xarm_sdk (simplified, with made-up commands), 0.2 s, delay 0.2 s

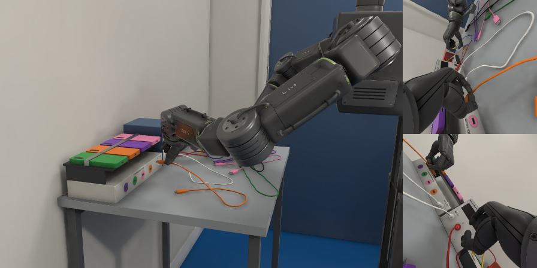R 566 -213 887, 76 11 -64, 53 47 71, 6, tips 14 26 90, 15 53 91, 5 37 62, -8 33 56, -18 33 50. L 581 19 883, 41 -2 -91, -2 100 -3, 0, tips 15 -31 91, 16 -45 92, 6 -37 57, -8 -35 50, -18 -34 45. Base. Camera 176 1079 1255, 26 -93 -24, -96 -27 1
right.set_servo_cartesian([566.0, -213.3, 886.7, 132.1, 17.3, 113.0])
right.set_gripper_position(66)
right.move_thumb(14.3, 26.0, 90.0)
right.move_index(14.9, 52.9, 91.5)
right.move_middle(5.3, 36.8, 62.5)
right.move_ring(-8.5, 33.4, 55.6)
right.move_little(-18.2, 33.3, 49.5)
left.set_servo_cartesian([581.0, 19.0, 882.6, -177.9, 24.5, -177.8])
left.set_gripper_position(0)
left.move_thumb(14.7, -30.9, 90.8)
left.move_index(16.3, -45.5, 91.9)
left.move_middle(5.6, -37.2, 56.8)
left.move_ring(-8.3, -35.1, 49.9)
left.move_little(-18.3, -34.2, 45.2)
base.move(0.0, 0.0, 0.0)

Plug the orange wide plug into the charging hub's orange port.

right.set_servo_cartesian([566.0, -213.5, 886.7, 132.1, 17.3, 113.1])
right.set_gripper_position(64)
right.move_thumb(14.5, 25.4, 90.3)
right.move_index(14.9, 53.1, 91.4)
right.move_middle(5.2, 36.9, 62.7)
right.move_ring(-8.5, 33.8, 55.4)
right.move_little(-17.9, 33.3, 49.6)
left.set_servo_cartesian([600.0, -20.0, 842.4, -177.7, 24.9, -179.6])
left.set_gripper_position(2)
left.move_thumb(14.7, -35.4, 88.8)
left.move_index(16.6, -42.3, 90.1)
left.move_middle(5.7, -37.2, 56.5)
left.move_ring(-8.4, -34.6, 49.2)
left.move_little(-18.1, -34.2, 45.3)
